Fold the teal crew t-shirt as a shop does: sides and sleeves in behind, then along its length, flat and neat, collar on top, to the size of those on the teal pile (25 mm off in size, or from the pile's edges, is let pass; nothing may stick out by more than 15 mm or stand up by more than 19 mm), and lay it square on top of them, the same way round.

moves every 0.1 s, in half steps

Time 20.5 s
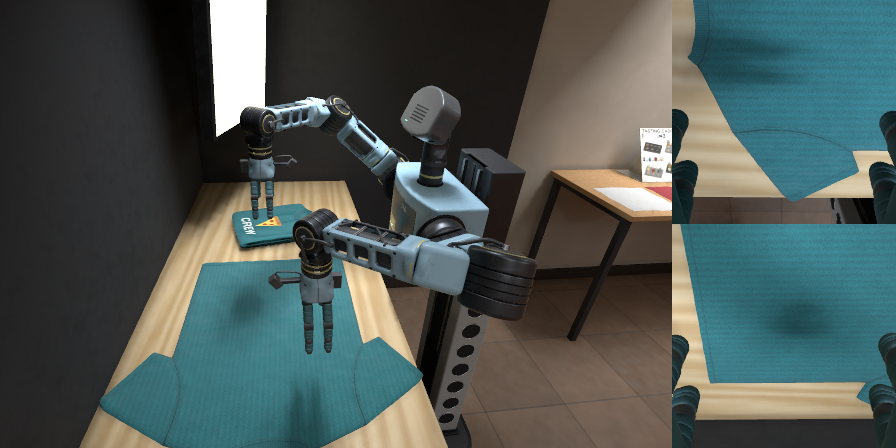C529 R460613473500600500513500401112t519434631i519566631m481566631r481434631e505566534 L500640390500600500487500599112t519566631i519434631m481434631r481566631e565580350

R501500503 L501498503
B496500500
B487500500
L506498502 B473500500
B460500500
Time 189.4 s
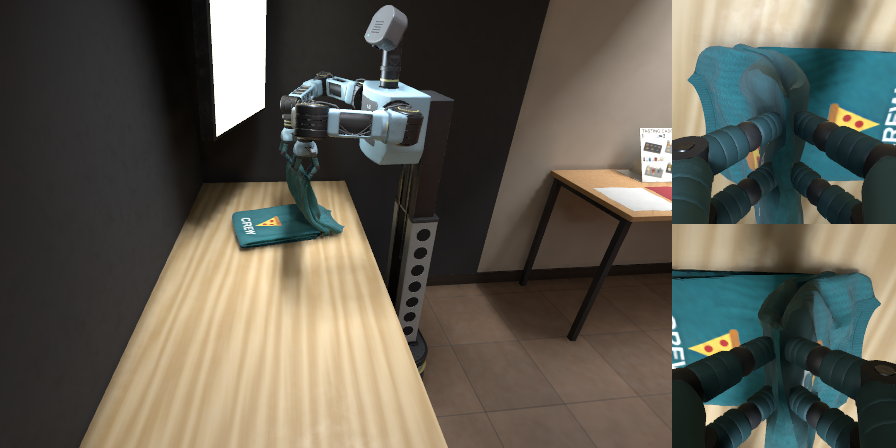C529 R463630615499600499593501538002t518489629i519507628m481509629r481490629e494565685 L480630571499600500407500462002t519511629i519493628m481491628r481510629e491562496

R535498505 L535500505 B513500500
R532498506 L532500506 B512500499
R530500505 L530498505 B512501499
R526498504 L529498502 B511501500
R525498503 L525498501 B510500501
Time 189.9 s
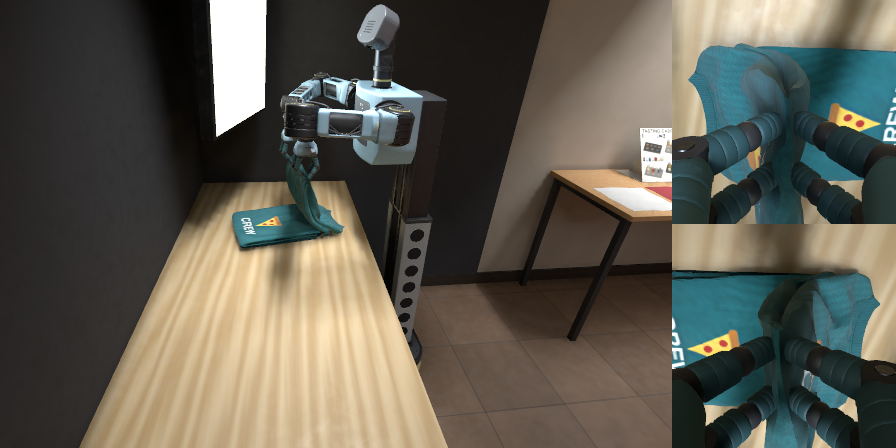C529 R464630615499600499593501538002t518489629i519507628m481509629r481490629e491566686 L481630572500600500407500462002t519511629i519493628m481491628r481510629e484562496

R523498502 L523500500 B508500500
R522498504 L522500504 B507500500
R520498503 L520500503 B506500500
R516498502 L517498500 B506500500
R513500501 L513498501 B505500500
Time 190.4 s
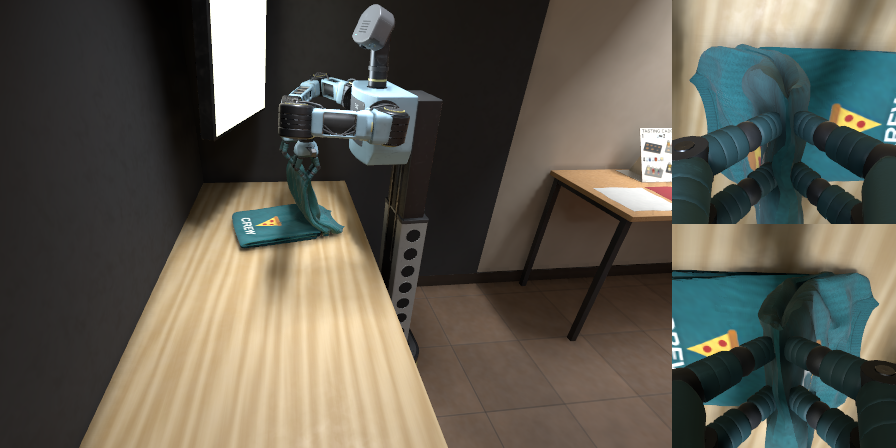C529 R464630615500600499593501538002t518489629i519507628m481509629r481490629e490566687 L481630572500600500407500462002t519511629i519493628m481491628r481510629e480562496

R509500499 L509498499 B503500500
R507498498 L507500498 B502500500
hold
R507498498
hold
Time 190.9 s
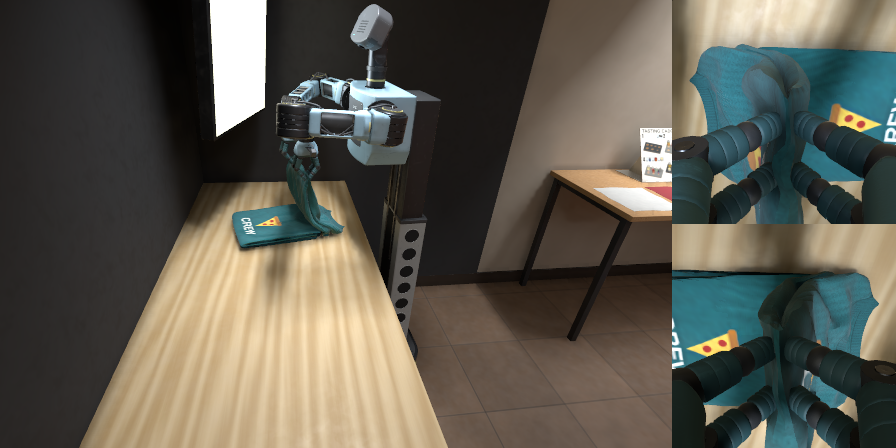C529 R464630615500600499593501538002t518489629i519507628m481509629r481490629e489566687 L481630572500600500407500462002t519511629i519493628m481491628r481510629e479562496

L503498499
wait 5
R501500498 L501500498
R495504496 L496506494
R488510493502502501500 L488512491500502500500
R481514488 L481516488
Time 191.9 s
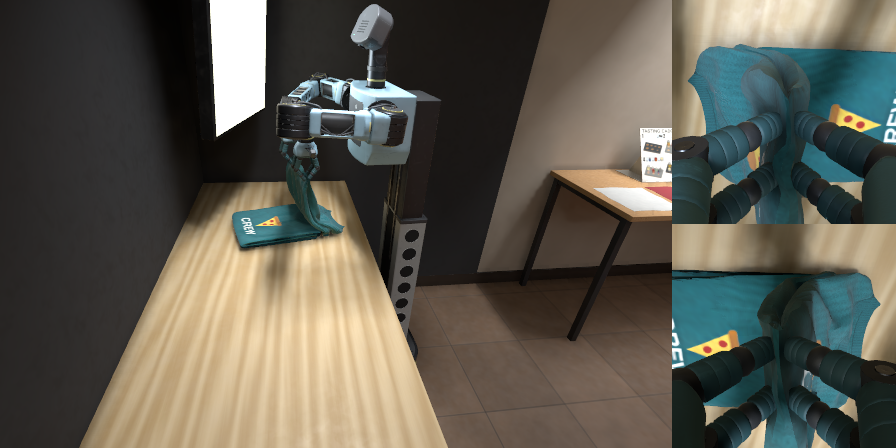C529 R463631615500600499593501537002t518489629i519507628m481509629r481490629e488566686 L480631571500600500407500463002t519511629i519493628m481491628r481510629e479562496

R477518487 L476518489
R473520486 L475520488
R473522487 L473522486
R471524487 L472524485
R467526485 L470526484
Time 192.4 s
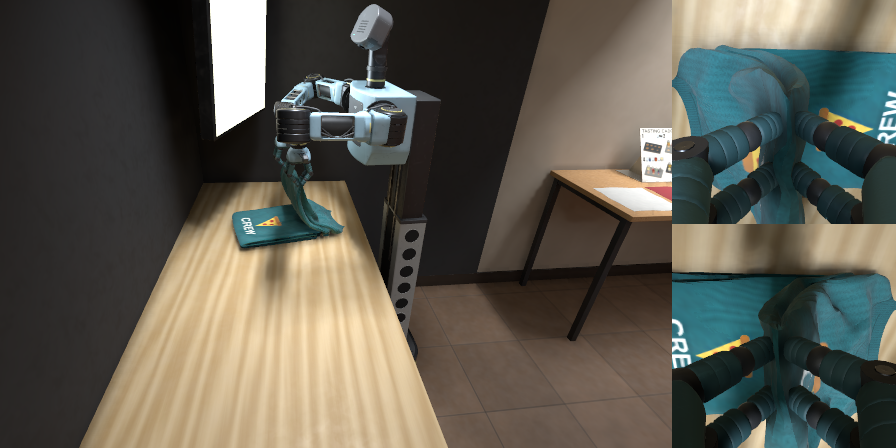C529 R457636612500600500593500537002t518489629i519507628m481509629r481490629e483567683 L474636569500600500407500463002t519511629i519493628m481491628r481510629e480565494

R465526485 L466528483
R464528482 L464530482
R462530481 L464532482
R461532483 L462532481
R461532483 L462532481
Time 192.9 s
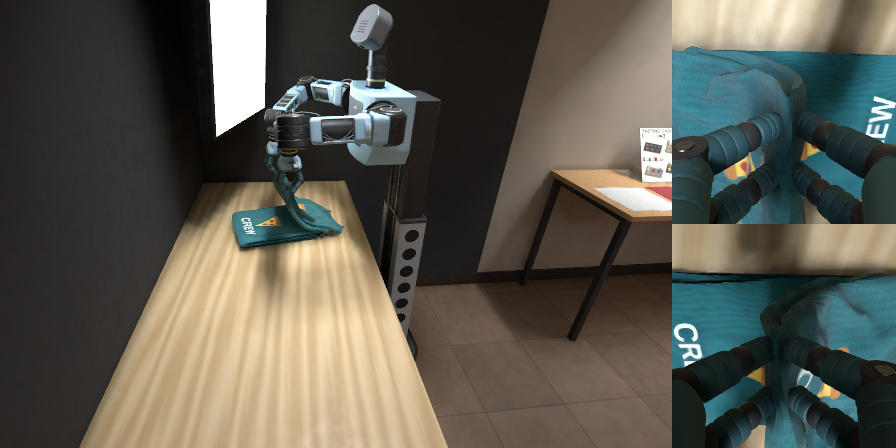C529 R448643608500600500593500537002t518489629i519507628m481509629r481490629e476569677 L466643565500600500407500463002t519511629i519493628m481491628r481510629e480569493

R460532483500498500500 L460532481
R460534481 L460534483
R458534480 L458534480499498502500
R458534480e470506465 L458536480e500516504
R458534482 L458534480e500514504
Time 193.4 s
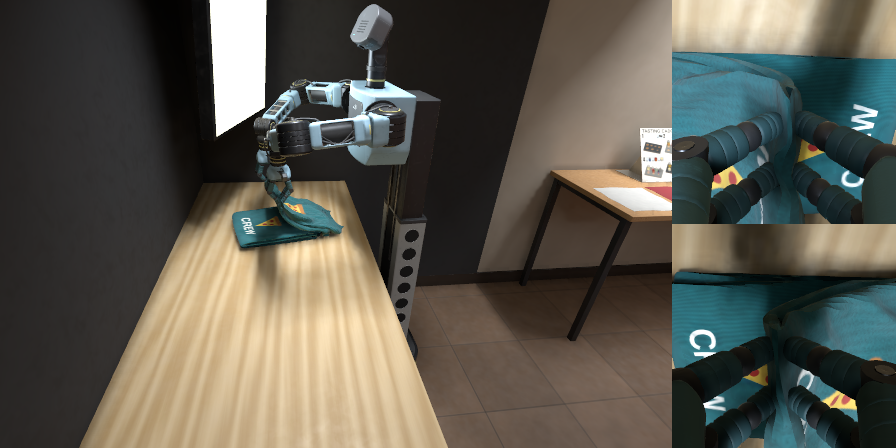C529 R439651605501600500593499538002t518489629i519507628m481509629r481490629e470572670 L456651562500600500407500463002t519511629i519493628m481491628r481510629e480573492

R458534482 L458534482e500514506
R460534483 L458534482
R458534482 L460536481502500501500
R460532483 L460534481
R460532483500500500500 L460534481
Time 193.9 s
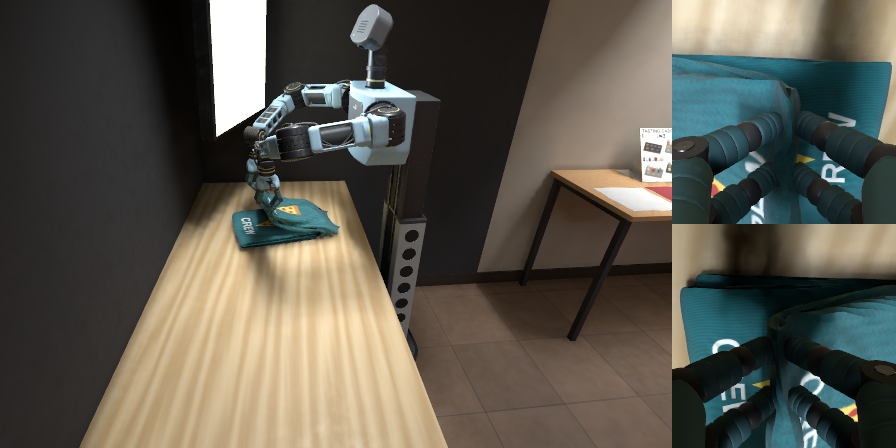C529 R429659601501600500593499538002t518489629i519507628m481509629r481490629e465575662 L446659558501600500407501462002t519511629i519493628m481491628r481510629e480577494

R462532481 L460534481500500500500
R462532481501500498500 L462532481501500498500
R463532484 L463530484
R465530485 L465530485501500498500
R467528485502500501500 L467530485
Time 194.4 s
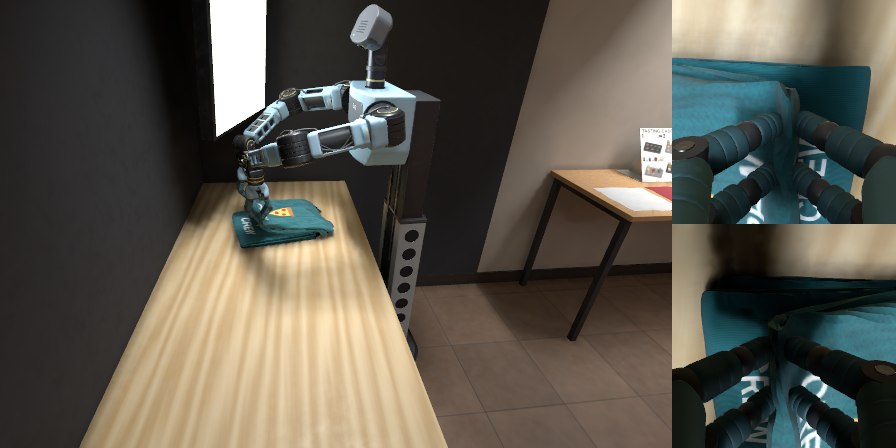C529 R420666597503600501593497538002t518489629i519507628m481509629r481490629e461580652 L437666554503600501407503462002t519511629i519493628m481491628r481510629e480582498

R469526486 L469528486503500499500
R472524485501500498500 L470524484
R473524486 L473524486
R475522488 L475522488500500500500
R478520490502500501500 L478520490
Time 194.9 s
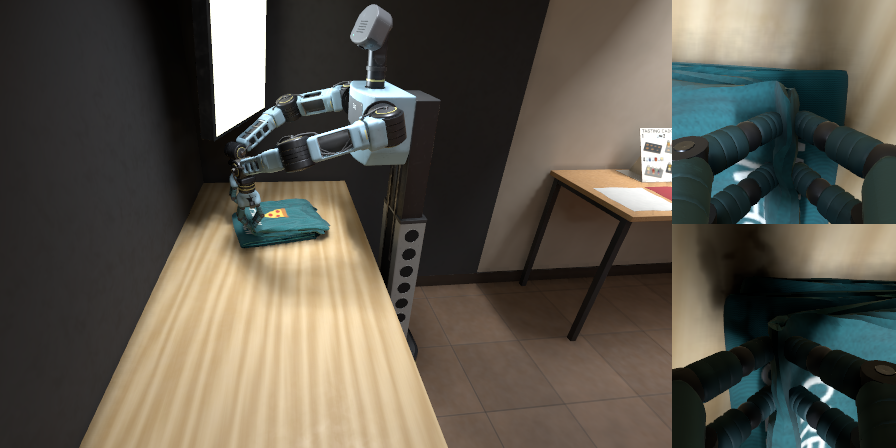C529 R413672594505600501592495538002t518489629i519507628m481509629r481490629e459584643 L431672551504600502407505462002t519511629i519493628m481491628r481510629e481587502

R479516492 L482516491500500500500
L489510494500500500500
R495504496500500500500
hold
hold
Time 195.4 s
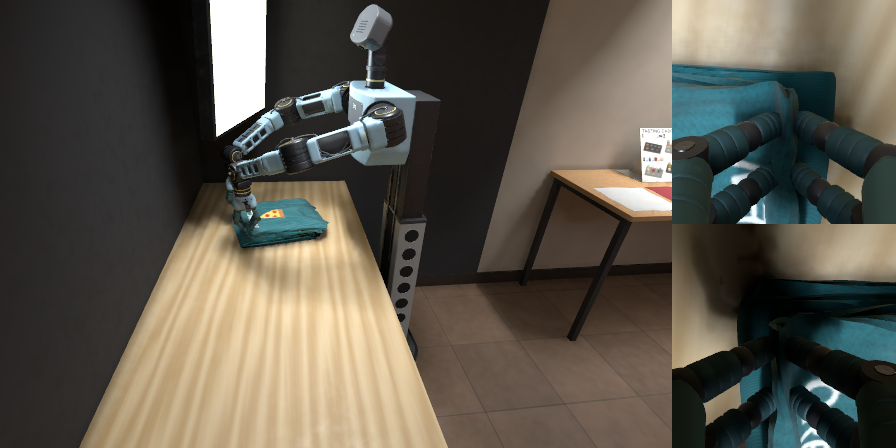C529 R410675593505600502592495538002t518489629i519507628m481509629r481490629e459586639 L428675550505600502407505462002t519511629i519493628m481491628r481510629e481589506

hold
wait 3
R499500497 L497500497
R495502496 L493504495
R493504495 L491506495
R491506496 L491506495
